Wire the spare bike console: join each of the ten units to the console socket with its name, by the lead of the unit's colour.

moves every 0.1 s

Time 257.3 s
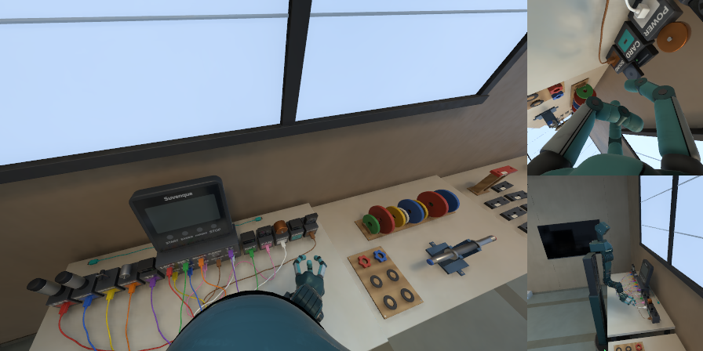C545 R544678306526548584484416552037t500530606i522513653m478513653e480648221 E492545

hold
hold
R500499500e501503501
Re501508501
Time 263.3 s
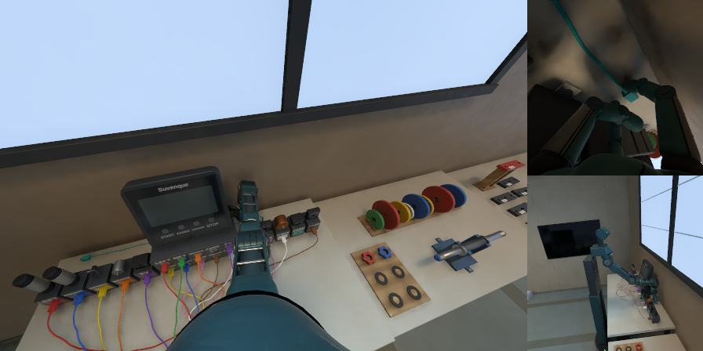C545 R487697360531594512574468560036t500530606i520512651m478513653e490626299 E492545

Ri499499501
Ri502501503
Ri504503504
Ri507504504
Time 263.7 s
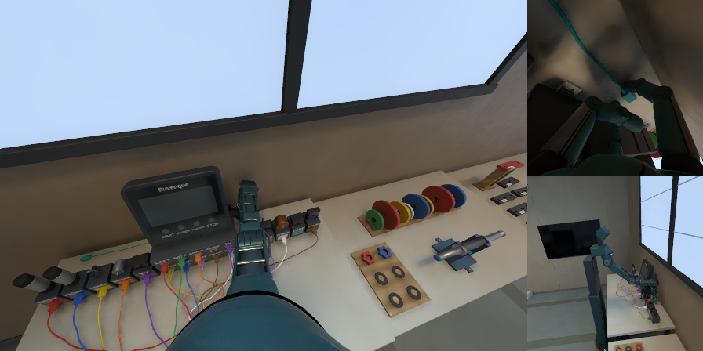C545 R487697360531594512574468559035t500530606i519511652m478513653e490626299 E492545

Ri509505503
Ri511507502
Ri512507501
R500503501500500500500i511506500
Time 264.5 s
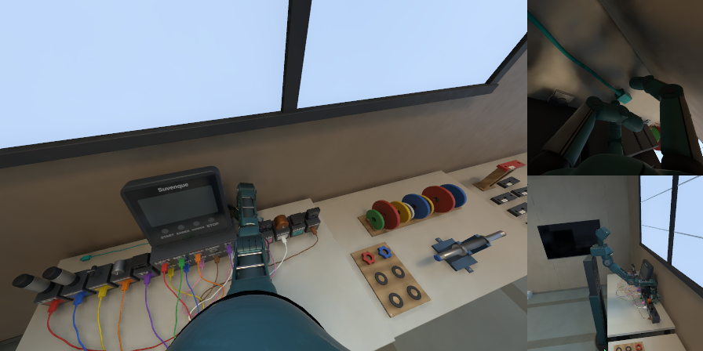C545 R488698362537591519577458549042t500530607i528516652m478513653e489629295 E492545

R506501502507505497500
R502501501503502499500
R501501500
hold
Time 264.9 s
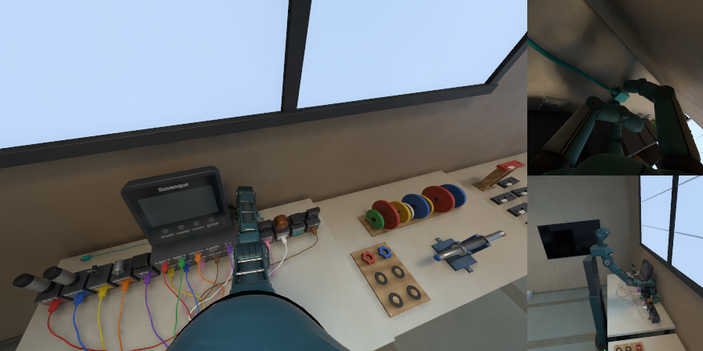C545 R490698363541588523578453542035t500530606i520511651m478513652e489632293 E492545

hold
Ri489494500
Ri481489490
Ri494497498m511493500
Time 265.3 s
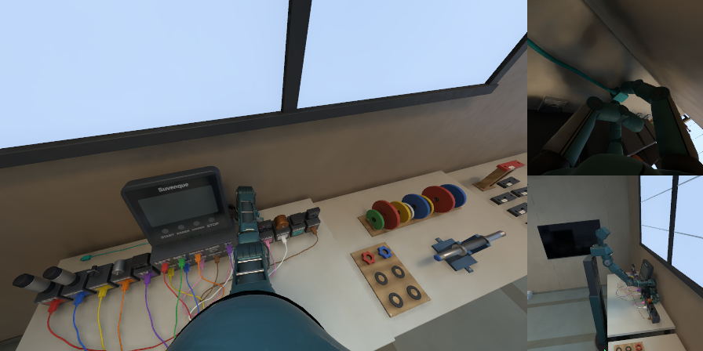C545 R490698363541588523577453542030t500530607i513507651m478513653e489632293 E492545

Ri502501502m521488490
Ri488493495m521488488
Ri477486481m517490489
Ri473484478m510495494
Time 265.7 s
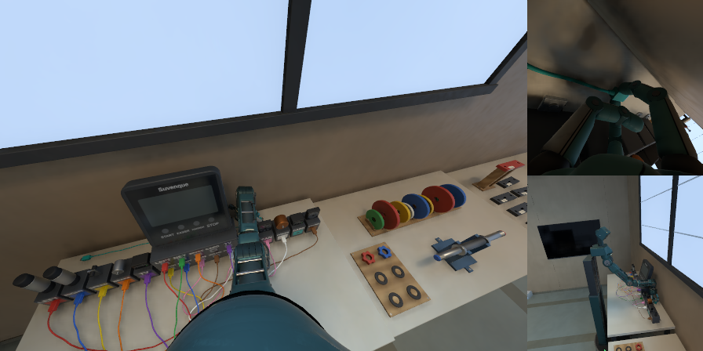C545 R490698363541588523577453542025t500530606i512507650m483510651e489632293 E492545

Ri476486479m513494493
Ri481488484m517492492
Ri484490487m520490491
Ri486491488m521489490
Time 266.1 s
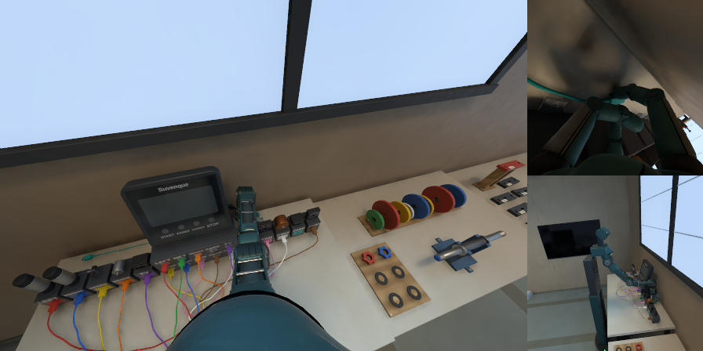C545 R490698363541588523577453542025t500530606i506503646m478513652e489632293 E492545

hold
Ri504502501m500500501
Ri510506499
Ri510506499
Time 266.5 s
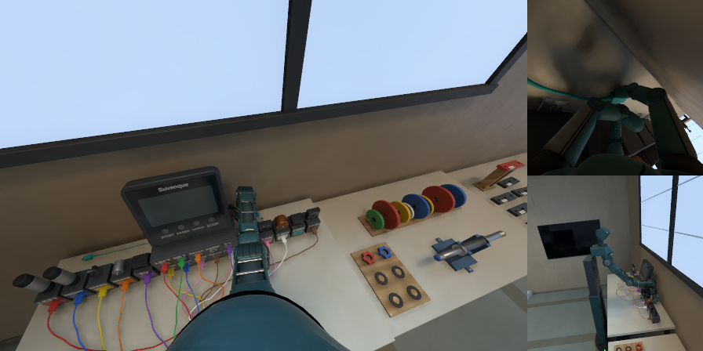C545 R490698363541588523577453542027t500530607i509505646m478513653e489632293 E492545

Ri510506498m501500500
Ri514508501
Ri509505502
Ri504503503
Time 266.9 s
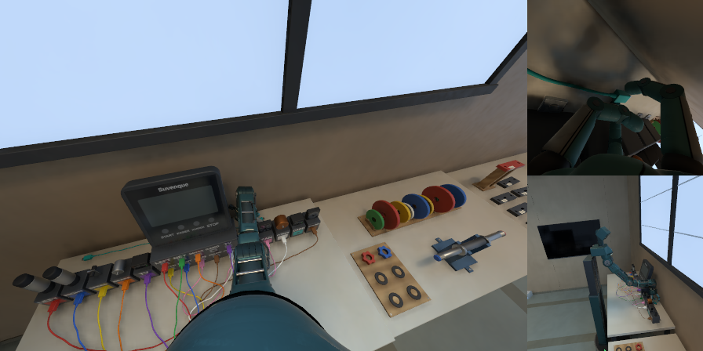C545 R490698363541588523577453542038t500530606i523513646m478513653e489632293 E492545

hold
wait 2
Rm499500500
hold
hold
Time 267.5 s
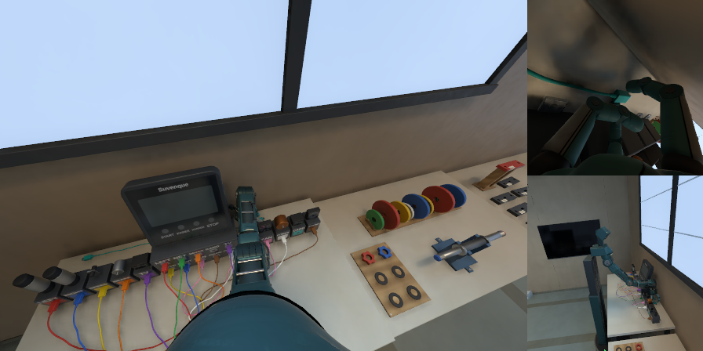C545 R490698363541588523577453542038t500530607i524514647m478513652e489632293 E492545

R502499500497500499500
R504498499495500497500
Ri499500501
Ri499499503
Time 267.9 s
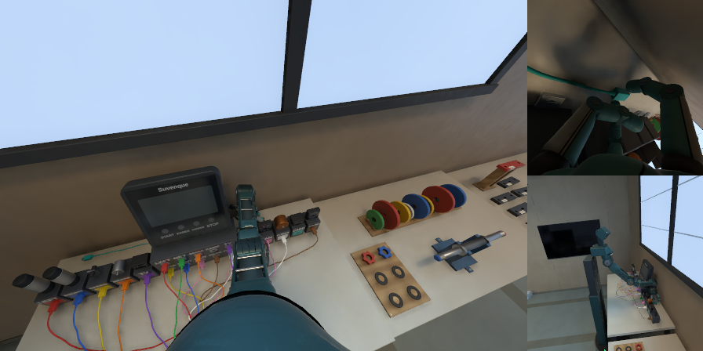C545 R491697363543588519576453544038t500530606i523514648m478513652e489630295 E492545

Ri499499504
hold
hold
R501500499i499500501
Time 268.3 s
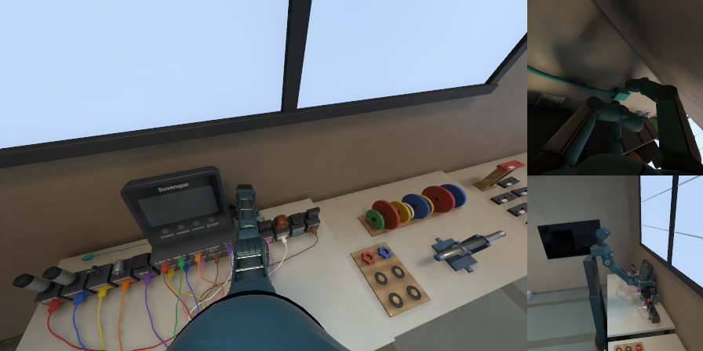C545 R491697363543588519576453544038t500530607i523513652m478513652e489630295 E492545

hold
hold
hold
Ri488493500m512493500
Ri479488488m521488488
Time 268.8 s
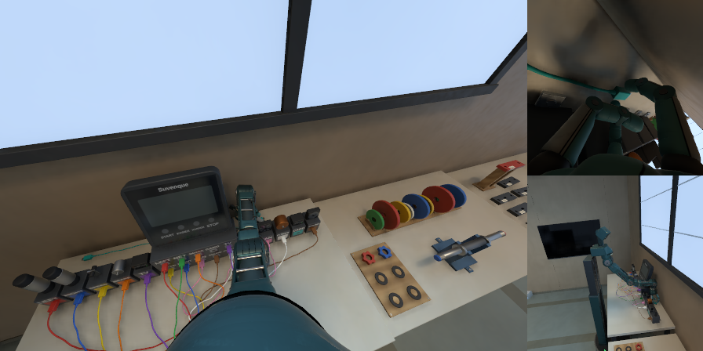C545 R491697362543588519576453544035t500530606i520512653m479512653e489630294 E492545

Ri479488488m521488488
Ri479488486m521488486
Ri480488486m520488486
hold
hold
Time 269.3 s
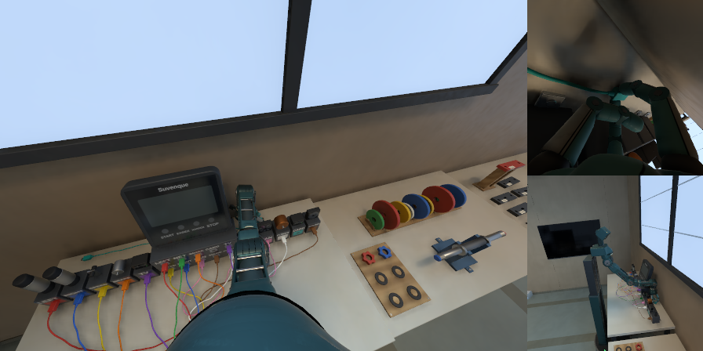C545 R491697362543588519576453544025t500530606i514508650m486508650e489630294 E492545

hold
hold
hold
hold
R500495500e500496500
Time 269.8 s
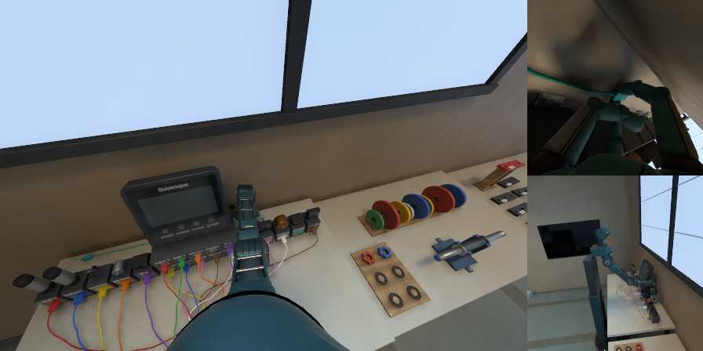C545 R491697362543588519576453544025t500530606i514508650m486508650e489630294 E492545

R500486500e500488500
R500479500e500481500
R500477499e500479500
R500479499e500479500
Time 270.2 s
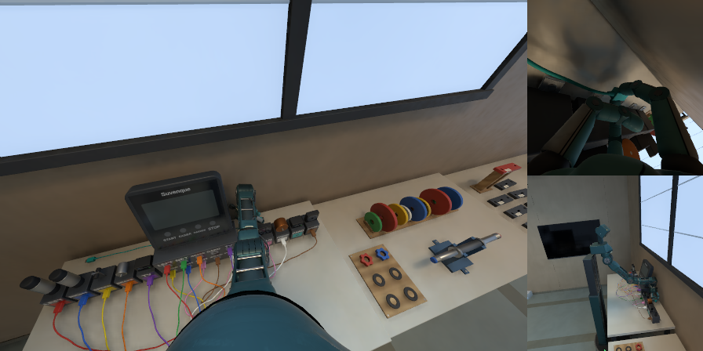C545 R491696362543588519576453544025t500530607i514508650m486508650e489630294 E492545

R500484500e500481501
hold
hold
hold
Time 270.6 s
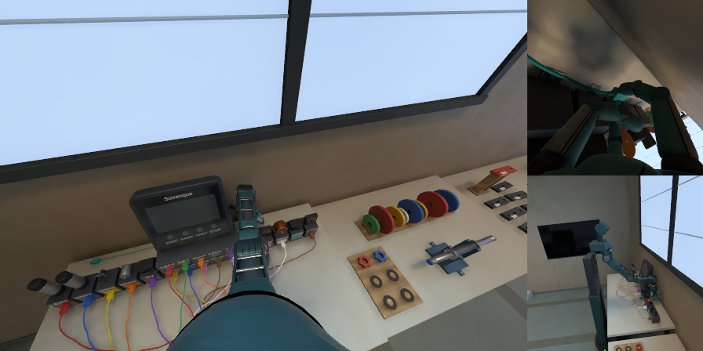C545 R491697362543588519576453544025t500530606i514508650m486508650e489630295 E492545

R500499500
hold
R502497500
R510484502501499500500
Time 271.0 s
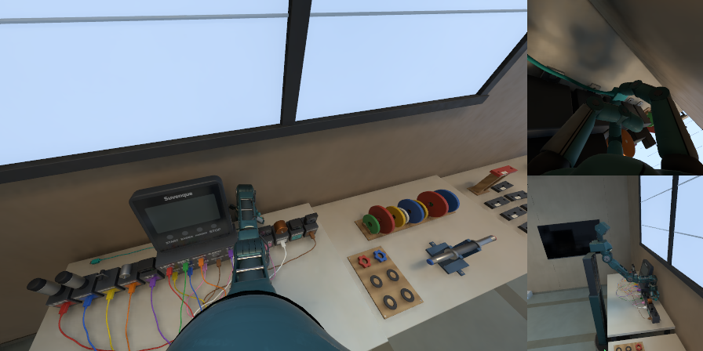C545 R492696362543588519576453544025t500530607i514508650m486508650e489630294 E492545

R518468505502497500500
R520458505506495499500
R517455502510492497500
R513460500514492497500
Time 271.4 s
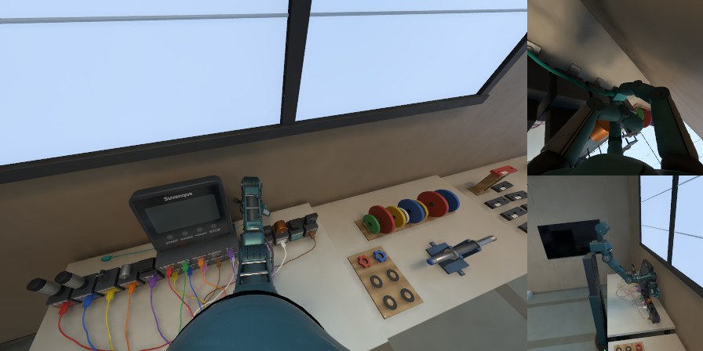C545 R499680364543585530572448546025t500530606i514508650m486508650e492634290 E492545

R509467499516494498500
R508469499517494498500
R508468500517493497500
R509466500516492496500
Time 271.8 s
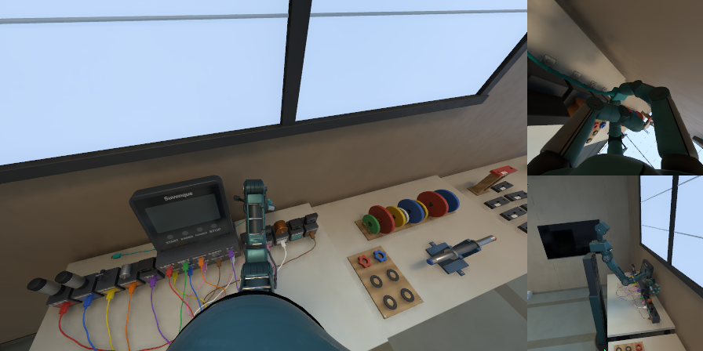C545 R503665365541574554566435538025t500530606i514508650m486508650e495640281 E492545

R510464501516492496500
R510464501516492496500
R509464500516492496500
R509463501516492495500
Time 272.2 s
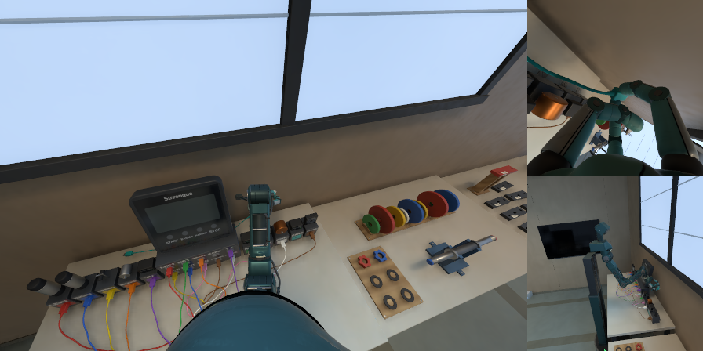C545 R507649366536556575558424529025t500530606i514508650m486508650e497643275 E492545

R509462501516492495500
R510461501516492495500
R510461502516492495500
R510460502516492495500
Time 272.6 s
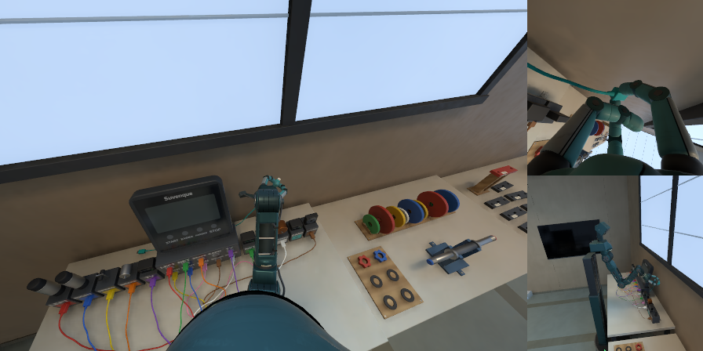C545 R511632367529534589549414516025t500530606i514508650m486508650e499644272 E492545

R510458502516492495500
R510456502515492494500
R510454502515491494500
R510453502515490495500
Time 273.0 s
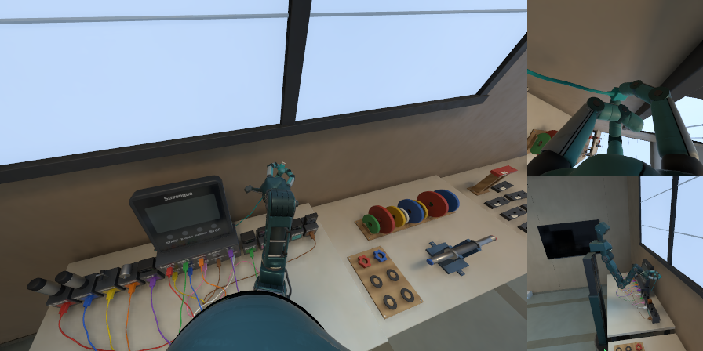C545 R515612368519510598540409502025t500530606i514508650m486508650e504644274 E492545

R510452502514490495500
R510450502513490495500
R509449502512489495500
R509449502511489495500
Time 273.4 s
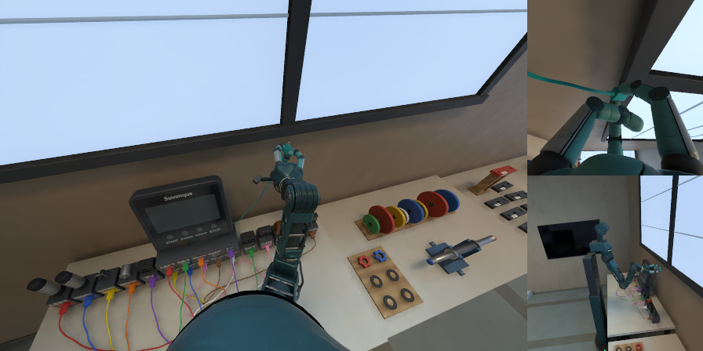C545 R518590368503490599534407489025t500530606i514508650m486508650e512638281 E492545

R508449502509489495500
R507449501508489494500
R506452501507489494500
R504470500504493496500
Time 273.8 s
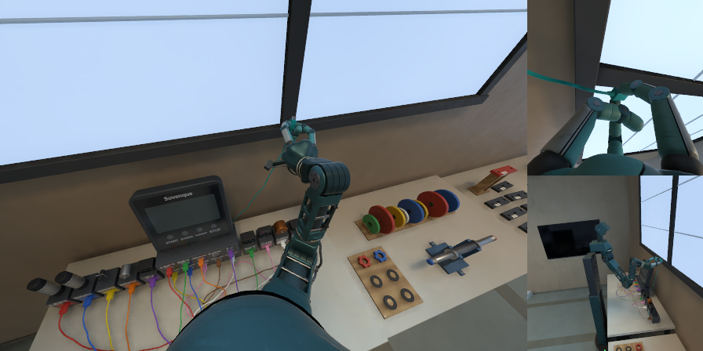C545 R521568369486478597529406483025t500530606i514508650m486508650e525627292 E492545

R502489500
R499499500
hold
hold
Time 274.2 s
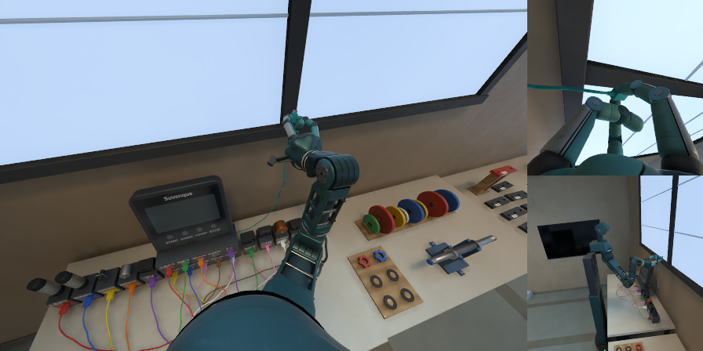C545 R521565369483478596528405483025t500530606i514508650m486508650e526625293 E492545

R500500500
hold
hold
hold
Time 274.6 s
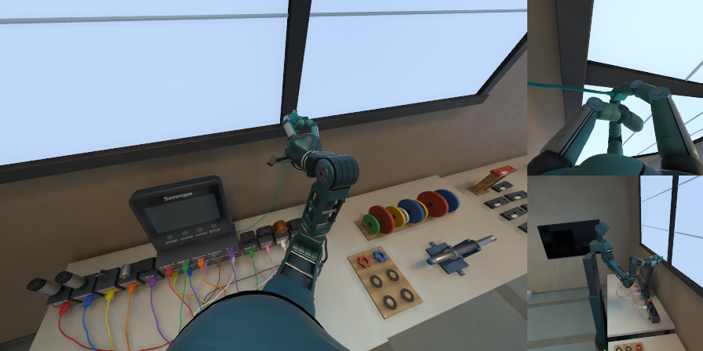C545 R521565369484478596528405483025t500530606i514508650m486508650e526625293 E492545

hold
R501478500502495497500
R504456500504490494500
R506448500507488493500
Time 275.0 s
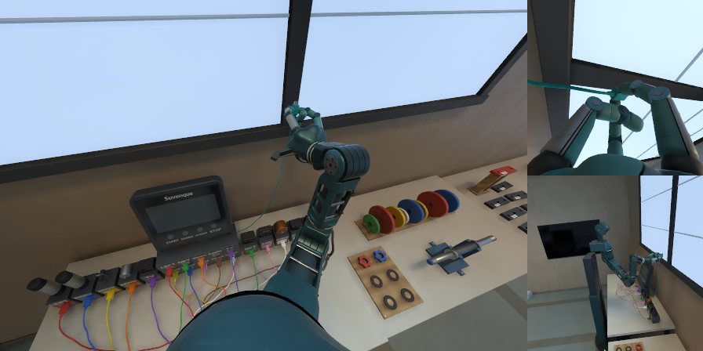C545 R522556369476476594525405482025t500530607i514508650m486508650e532617297 E492545

R505449501509488494500
R503450501511488496500
R501451501513489497500
R500456500512491497500
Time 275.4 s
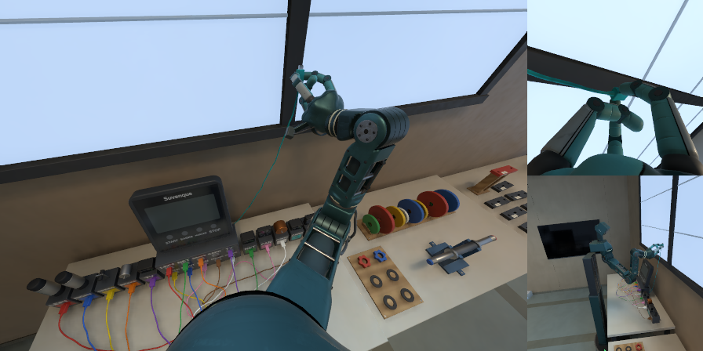C545 R522534369458464583522407471025t500530606i514508650m486508650e541602302 E492545

R501461500509493498500
R501467500505496499500
R501470500502499500500
R500472500
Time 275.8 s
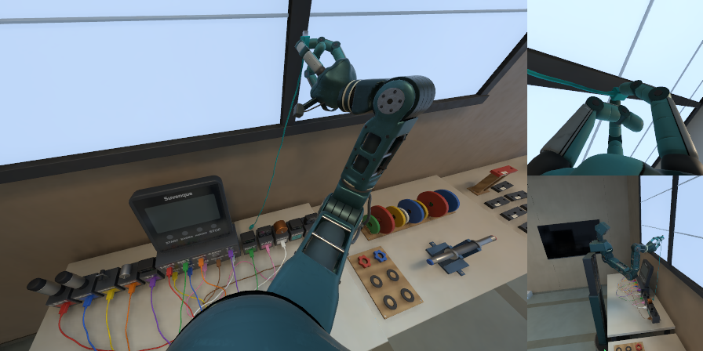C545 R522519369451458577522409465025t500530606i514508650m486508650e545591305 E492545

R499472500
R499472500
R499472500
R500472500
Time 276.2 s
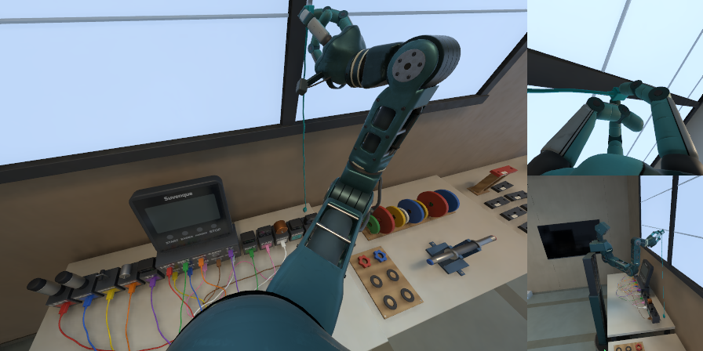C545 R522507369452458577522409465025t500530606i514508649m486508650e546579307 E492545

R500472500
R500472500
R500472500
R500471500
